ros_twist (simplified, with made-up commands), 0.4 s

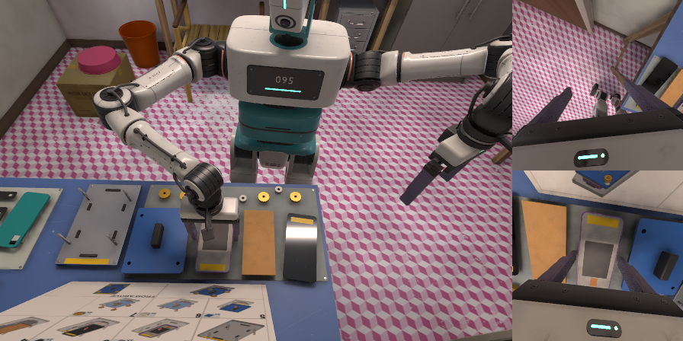R 496 -145 29, 0 0 -100, 8 -100 0, 102. L 398 354 216, 0 0 -100, 58 -81 0, 128. Base. Camera 797 -23 743, -60 -4 -80, -10 99 3

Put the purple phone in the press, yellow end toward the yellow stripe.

right_twist: {linear: {x: 0.000, y: 0.000, z: -0.006}, angular: {x: 0.00, y: 0.00, z: 0.00}}
right_gripper: {position: 0.088}
left_twist: {linear: {x: 0.000, y: 0.000, z: 0.000}, angular: {x: 0.00, y: 0.00, z: 0.00}}
left_gripper: {position: 0.128}
cmd_vel: {linear: {x: 0.000, y: 0.000}, angular: {z: 0.000}}
